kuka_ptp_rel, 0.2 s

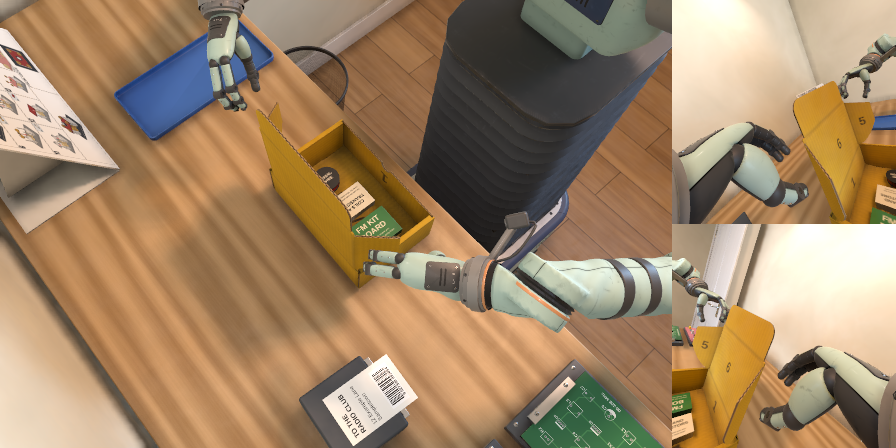R joints 42 57 -23 99 107 -55 19, 547 -179 222, 6 58 -81, 82 43 37, 40, tips 13 13 104, 18 66 105, 3 66 105. L joints 47 52 -24 92 111 -60 14, 562 154 222, 1 -58 -81, -77 51 -37, 41, tips 13 -13 104, 18 -66 105, 3 -66 105. Torso joints 285. Base. Camera 790 319 979, -25 -31 -92, -76 65 -1

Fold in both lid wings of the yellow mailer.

R: PTP_REL {A1 1.48, A2 -0.78, A3 -3.47, A4 -4.88, A5 4.42, A6 -2.40, A7 7.40}
R: GRIP(40.6)
L: PTP_REL {A1 1.88, A2 -0.89, A3 -3.59, A4 -5.77, A5 4.59, A6 -3.03, A7 7.46}
L: GRIP(40.4)
